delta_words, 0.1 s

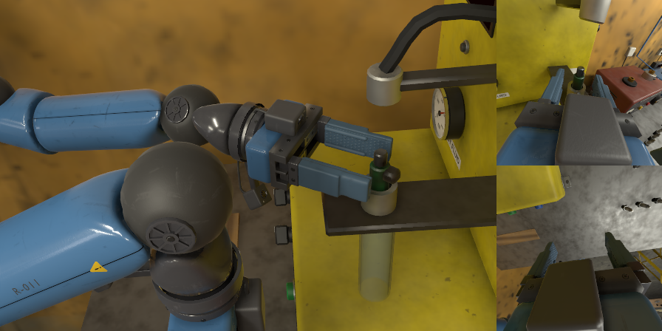R -78 475 272, 0 100 0, -2 0 -100, 94. L 83 386 440, 87 5 -49, -49 0 -87, 56. Camera 738, -7 64 76, 99 12 0

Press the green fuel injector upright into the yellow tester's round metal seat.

R left 1 up 1 tipaway 0 L left 25 up 3 away 14
